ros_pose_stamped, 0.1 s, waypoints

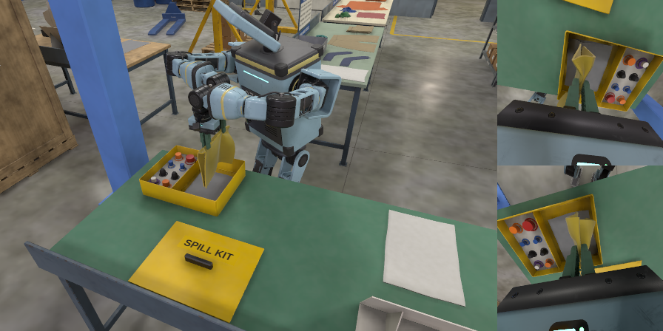R 322 31 299, -1 0 -100, -49 87 0, 6. L 439 95 297, 0 -1 -100, 49 -87 0, 7. Base. Camera 966 1065 996, -49 -64 -59, -79 61 -1
right_pose: {position: {x: 0.3218, y: 0.0306, z: 0.2985}, orientation: {x: 0.256, y: -0.967, z: 0.000, w: 0.004}}
right_gripper: {position: 0.0057}
left_pose: {position: {x: 0.4391, y: 0.0949, z: 0.2973}, orientation: {x: 0.967, y: 0.255, z: -0.003, w: 0.002}}
left_gripper: {position: 0.0066}
base: {forward: 0.0000, left: 0.0000, turn_left: 0.000}

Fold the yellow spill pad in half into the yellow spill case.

right_pose: {position: {x: 0.3221, y: 0.0301, z: 0.2978}, orientation: {x: 0.254, y: -0.967, z: 0.000, w: 0.004}}
right_gripper: {position: 0.0043}
left_pose: {position: {x: 0.4392, y: 0.0951, z: 0.2967}, orientation: {x: 0.968, y: 0.252, z: -0.005, w: -0.001}}
left_gripper: {position: 0.0046}
